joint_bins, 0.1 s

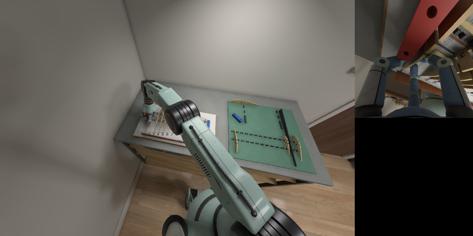R joints -43 75 37 14 77 130, 419 503 38, -33 7 -94, -3 -100 -6, 17, tips 0 -17 147, 14 8 146, -14 9 147. Torso joints 319. Base. Camera 37 224 737, 53 11 -84, 20 -98 0

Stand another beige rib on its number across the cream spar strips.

128 123 131 128 130 128 33 128 128 128 129 128 129 128 128 128 128 128 128 128
